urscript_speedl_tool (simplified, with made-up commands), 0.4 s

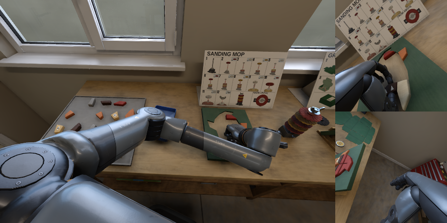R 707 160 108, -24 97 -4, 85 19 -49, 96, tips 17 -13 122, 29 106 123, 6 107 125, -18 107 121. L 298 544 305, -1 100 1, 3 1 -100, 9, tips 17 -28 108, 25 -62 110, 6 -45 64, -13 -42 57. Base. Head 22 48. Camera 1341, 0 74 67, 100 0 0

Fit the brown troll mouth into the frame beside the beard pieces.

right: speedl(in_tool([0.000, 0.000, 0.000, 0.00, 0.00, 0.00]), a=5)
right: rq_move(0)
right: set_thumb([0.000, 0.000, 0.000])
right: set_index([0.000, 0.000, 0.000])
right: set_middle([0.000, 0.000, 0.000])
right: set_ring([0.000, 0.000, 0.000])
left: speedl(in_tool([-0.001, -0.001, 0.003, 0.00, 0.00, 0.00]), a=5)
left: rq_move(238)
left: set_thumb([-0.001, 0.003, 0.003])
left: set_index([0.001, -0.010, 0.005])
left: set_middle([0.000, 0.000, 0.000])
left: set_ring([0.000, 0.000, 0.000])
set_base([0.000, 0.000, 0.000])
set_head([0.00, 0.00])
